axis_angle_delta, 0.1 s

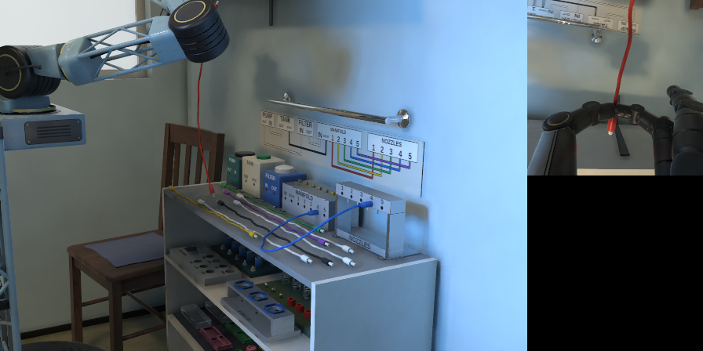R 634 58 572, 91 -1 -41, 0 100 -4, 0, tips 0 -11 158, 30 95 177, 0 7 160, -30 94 176. Camera -273 -1701 491, 52 83 -21, 85 -53 0

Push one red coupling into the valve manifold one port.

position: -1.6 -3.7 -0.3; rotation: 0.38 0.61 -0.70 0.7; gripper: 0.0; thumb: 0.0 0.9 -0.6; index: 0.0 0.0 0.0; middle: 0.0 -1.6 -1.0; ring: 0.0 -0.1 0.1
